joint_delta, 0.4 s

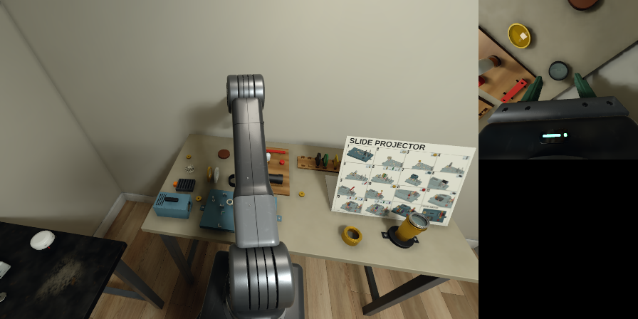R joints -13 72 41 0 67 48, 763 98 55, 0 0 -100, 57 82 -1, 64. Torso joints 526. Base. Camera -87 15 751, 70 12 -70, 17 -99 0

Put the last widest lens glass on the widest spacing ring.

R500528501500471501500 B500500500
